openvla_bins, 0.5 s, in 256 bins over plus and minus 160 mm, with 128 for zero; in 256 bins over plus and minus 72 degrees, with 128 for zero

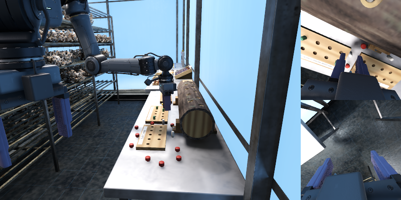R -188 69 324, 4 96 28, -50 26 -83, 94. L 79 33 934, 6 96 27, 14 26 -95, 28. Base. Camera 381, -4 -96 -28

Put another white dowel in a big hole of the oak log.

128 128 128 128 128 128 255 116 150 131 128 127 130 75 128 128 128
